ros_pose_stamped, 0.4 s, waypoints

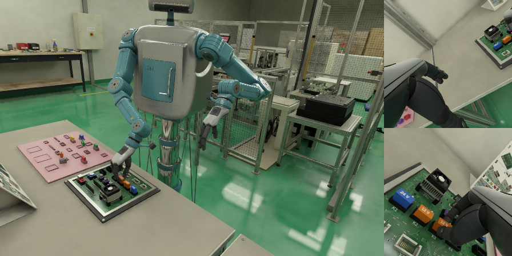R 436 73 33, 6 0 -100, 97 -22 6, 0, tips 16 37 123, 16 58 125, 7 44 64. L 256 376 230, 0 0 -100, -100 0 0, 96, tips 15 12 123, 21 -106 124, 4 -106 125. Base. Camera 1015 738 622, -80 -47 -38, -52 85 6
right_pose: {position: {x: 0.4363, y: 0.0730, z: 0.0334}, orientation: {x: 0.781, y: 0.624, z: 0.024, w: 0.019}}
right_gripper: {position: 0.0000}
right_thumb: {thumb_x: 0.0159, thumb_y: 0.0371, thumb_z: 0.1233}
right_index: {index_x: 0.0164, index_y: 0.0582, index_z: 0.1246}
right_middle: {middle_x: 0.0066, middle_y: 0.0444, middle_z: 0.0636}
left_pose: {position: {x: 0.2555, y: 0.3762, z: 0.2297}, orientation: {x: 0.707, y: -0.707, z: 0.001, w: 0.000}}
left_gripper: {position: 0.0960}
left_thumb: {thumb_x: 0.0151, thumb_y: 0.0120, thumb_z: 0.1231}
left_index: {index_x: 0.0212, index_y: -0.1056, index_z: 0.1242}
left_middle: {middle_x: 0.0041, middle_y: -0.1062, middle_z: 0.1253}
base: {forward: 0.0000, left: 0.0000, turn_left: 0.000}

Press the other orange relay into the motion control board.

right_pose: {position: {x: 0.4340, y: 0.0694, z: 0.0129}, orientation: {x: 0.782, y: 0.623, z: 0.021, w: 0.019}}
right_thumb: {thumb_x: 0.0199, thumb_y: 0.0681, thumb_z: 0.1073}
right_index: {index_x: 0.0224, index_y: 0.0272, index_z: 0.1076}
right_middle: {middle_x: 0.0066, middle_y: 0.0454, middle_z: 0.0626}
left_pose: {position: {x: 0.2565, y: 0.3764, z: 0.2294}, orientation: {x: 0.707, y: -0.707, z: 0.000, w: 0.000}}
base: {forward: 0.0000, left: 0.0001, turn_left: 0.000}
